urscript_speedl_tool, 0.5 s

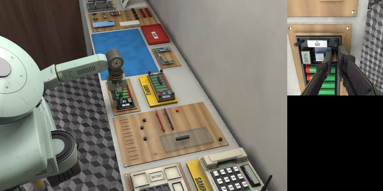R -124 927 999, 0 100 0, -97 0 -24, 11. Base. Camera 1783, 0 67 75, 100 0 0

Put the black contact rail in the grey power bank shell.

speedl(in_tool([0.015, -0.019, -0.071, 0.00, 0.00, 0.00]), a=5)
rq_move(232)
set_base([0.000, 0.000, 0.000])
